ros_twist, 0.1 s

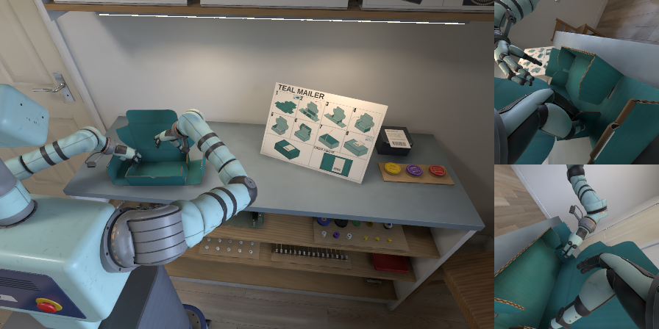R 531 -56 124, 24 12 -96, 7 99 14, 81, tips 13 -10 103, 18 89 104, 3 90 105. L 526 109 40, 39 4 -92, -12 99 -1, 0, tips 12 -34 103, 18 -43 105, 4 -43 104. Base. Camera -208 -455 820, 70 10 -71, 13 -99 -1

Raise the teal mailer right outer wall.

right_twist: {linear: {x: -0.002, y: -0.148, z: 0.015}, angular: {x: 0.68, y: 0.17, z: -0.24}}
right_gripper: {position: 0.081}
right_thumb: {thumb_x: 0.000, thumb_y: 0.000, thumb_z: 0.000}
right_index: {index_x: 0.000, index_y: 0.000, index_z: 0.000}
right_middle: {middle_x: 0.000, middle_y: 0.000, middle_z: 0.000}
left_twist: {linear: {x: 0.000, y: 0.000, z: 0.000}, angular: {x: 0.00, y: 0.00, z: 0.00}}
left_gripper: {position: 0.000}
left_thumb: {thumb_x: 0.000, thumb_y: 0.000, thumb_z: 0.000}
left_index: {index_x: 0.000, index_y: 0.000, index_z: 0.000}
left_middle: {middle_x: 0.000, middle_y: 0.000, middle_z: 0.000}
cmd_vel: {linear: {x: 0.000, y: 0.000}, angular: {z: 0.00}}
